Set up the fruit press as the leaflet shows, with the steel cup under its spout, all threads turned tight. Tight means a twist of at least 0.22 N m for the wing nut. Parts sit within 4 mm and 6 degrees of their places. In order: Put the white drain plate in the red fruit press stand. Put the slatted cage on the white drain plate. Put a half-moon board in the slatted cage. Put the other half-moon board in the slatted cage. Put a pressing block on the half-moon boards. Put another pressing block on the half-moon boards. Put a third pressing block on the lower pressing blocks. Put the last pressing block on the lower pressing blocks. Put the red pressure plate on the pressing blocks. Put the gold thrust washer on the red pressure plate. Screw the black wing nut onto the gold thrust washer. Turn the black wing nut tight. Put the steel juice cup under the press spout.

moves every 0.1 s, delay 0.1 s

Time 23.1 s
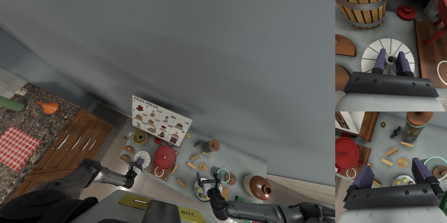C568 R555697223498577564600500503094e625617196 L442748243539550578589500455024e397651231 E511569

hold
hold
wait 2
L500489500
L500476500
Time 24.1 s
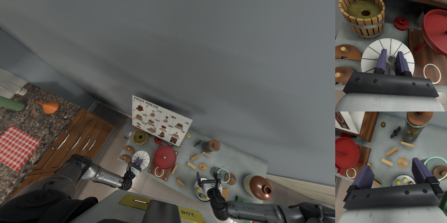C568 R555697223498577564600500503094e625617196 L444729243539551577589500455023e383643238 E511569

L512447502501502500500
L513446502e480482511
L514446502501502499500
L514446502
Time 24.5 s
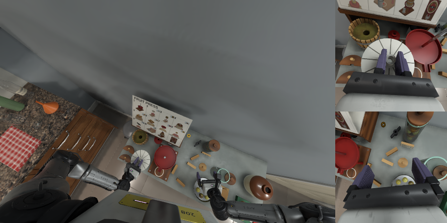C568 R555697223498577564600500503094e625617196 L449707243540550576588500453023e374635242 E511569

L515447502
L518449502501502500500e492490507
L528455503501504500500e502499510
L538463504500505499500e513508510
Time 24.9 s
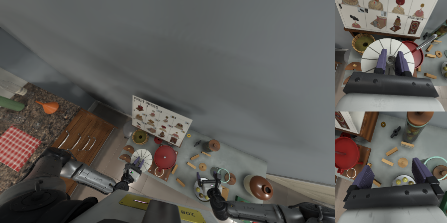C568 R554697223498577564600500503094e625618196 L456686244543550575587501450023e370631245 E511569

L548473505500505499500e524517509
L552482505500505500500e533521510
L553490506501506500500e538523511
L551496505500506500500e538521510
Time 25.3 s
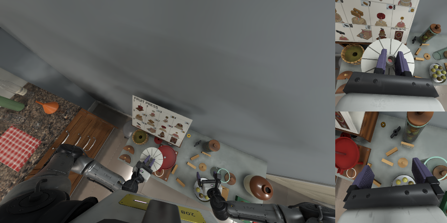C568 R555697223498577564600500503094e625618196 L477678246548550572583500444023e383639249 E511569

L542499504500505500500e533516508
L531501502500504499500e525511506
L518504502
L509505501500501500500
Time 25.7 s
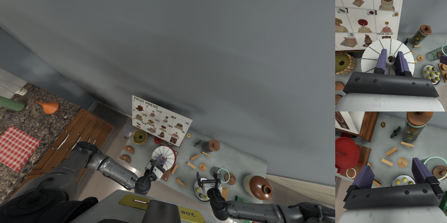C569 R557699225498577564600500503094e627620197 L494681250553550569579500439023e397647254 E511569

L504504501
L501503500
hold
hold
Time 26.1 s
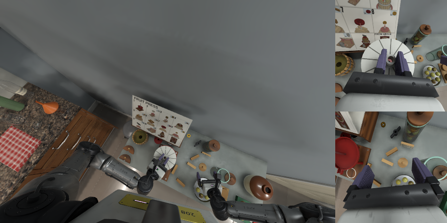C568 R555697223498577564600500503094e625617196 L492680248553550569579500439023e395645251 E511569

L500500500
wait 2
L500504500
L499508501
L499510500
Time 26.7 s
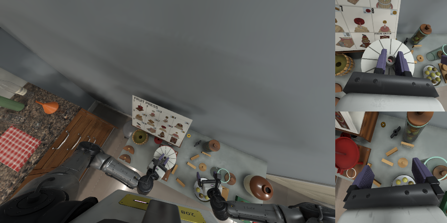C568 R555697223498577564600500503094e625617196 L492681248553550569579500439023e395645251 E511569

L499512500
L500521500
L500530500
L500536500
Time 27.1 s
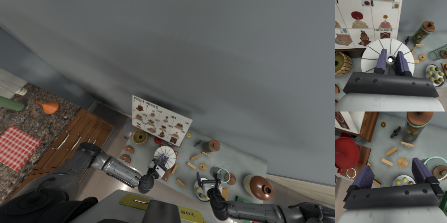C568 R555697223498577564600500503094e625617196 L492690248552550569580500439023e396646250 E511569

L500538499e510505496
L500540500e512506497
L500540500
L500540500
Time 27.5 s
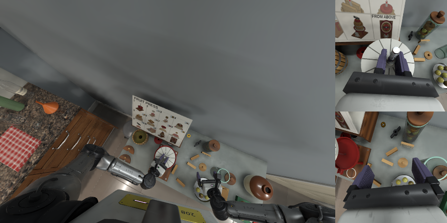C568 R555697223498577564600500503094e625618196 L492706248553549569579500439023e400649248 E511569

L499539499
L500537500
L500533500
L500524500
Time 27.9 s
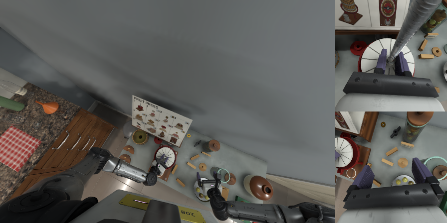C568 R555697223498577564600500503094e625617196 L492722248553549569579500439023e406652244 E511569

L499515500
L499507500
L500502500
hold
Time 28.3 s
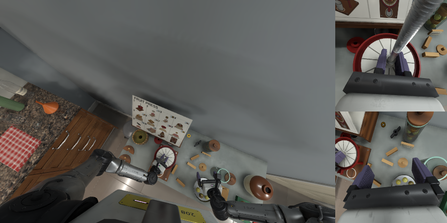C568 R555697223498577564600500503094e625617196 L492726248553550569579500439023e408653242 E511569

hold
L500502500500500500515
hold
hold
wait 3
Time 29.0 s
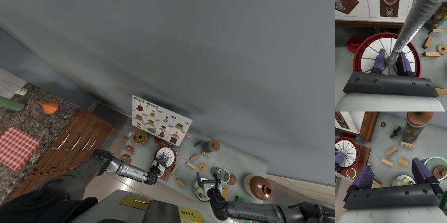C568 R555697223498577564600500503094e625617196 L492726248553550569579500439038e408653242 E511569

L497496496
L490490487e490497500
L479487484498499502496
L469486490494496504500
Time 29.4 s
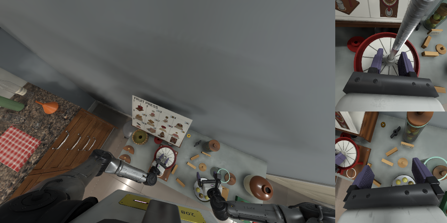C569 R558699225498577564600500503094e627620197 L492726247553550569579500439038e407654245 E511569

L463490503490492507500
L463497516488490508500
L464502524487489508500
L465503528486488508500e478483517
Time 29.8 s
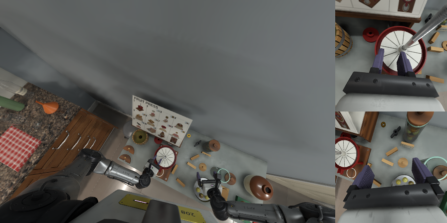C568 R555697223498577564600500503094e625617196 L474721247539564566586500449034e392646245 E511569

L464503527485488508500
L465503526484489507500
L465502525484489506500
L465502526484489506500
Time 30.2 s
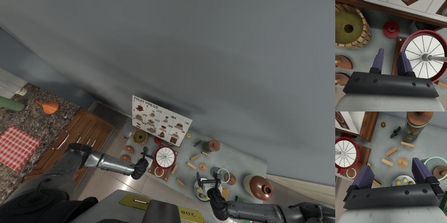C568 R555697223498577564600500503094e625617196 L460722258522581555593500463034e383638252 E511569

L465502526484488505500
L465502525484488505500
L465502524484489504500
L465502525483489503500
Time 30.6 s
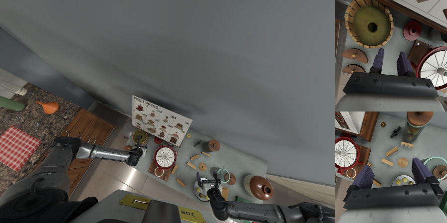C568 R555697223498577564600500503094e625617196 L445723269508593537598500479034e376629259 E511569

L465501525483488502500
L466501525483488502500
L470501521484490501500
L475500518487491501500
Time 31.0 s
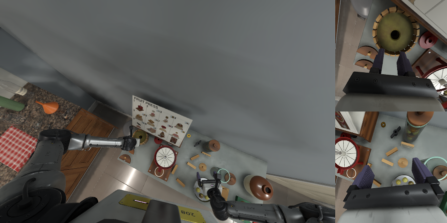C568 R555697223498577564600500503094e625617196 L431723279501599515600500496034e372620265 E511569

L481500513490493500500
L488500509493496500500
L493500505496498500500
L497500502498499500500
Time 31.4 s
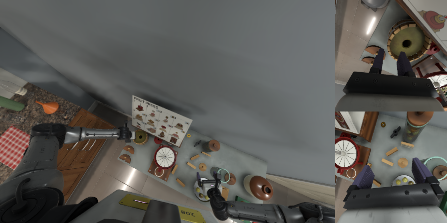C568 R555697223498577564600500503094e625617196 L424723284500600502600500504034e371617268 E511569

L497501501499499500500
L498500501
hold
hold
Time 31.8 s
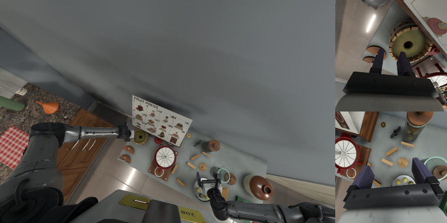C568 R555697223498577564600500503094e625617196 L423723285500600500600500505034e371616268 E511569

hold
L499510501
L499520502
L500527501499500500500e516514504
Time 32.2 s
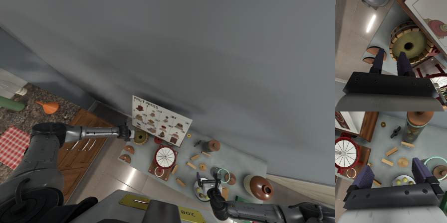C568 R555697223498577564600500503094e625618196 L423727285500600500600500505034e373618268 E511569

L499528501
L499525501
L499520499
L500511500
